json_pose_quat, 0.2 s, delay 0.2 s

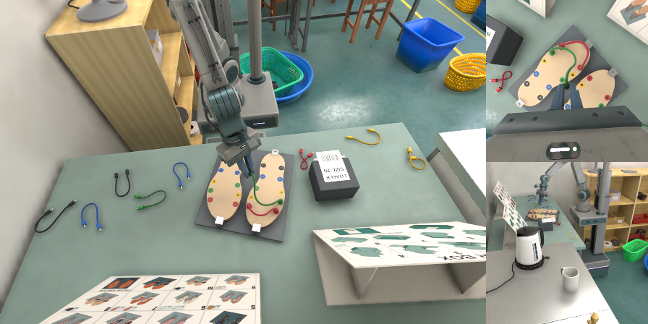R 517 64 937, 25 18 -95, 57 -82 0, 10. Camera 884 64 1516, -57 -2 -82, 8 99 -8
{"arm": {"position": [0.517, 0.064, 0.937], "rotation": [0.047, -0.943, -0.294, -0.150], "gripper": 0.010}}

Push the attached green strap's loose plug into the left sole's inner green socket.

{"arm": {"position": [0.511, 0.077, 0.890], "rotation": [0.071, -0.924, -0.194, -0.321], "gripper": 0.000}}
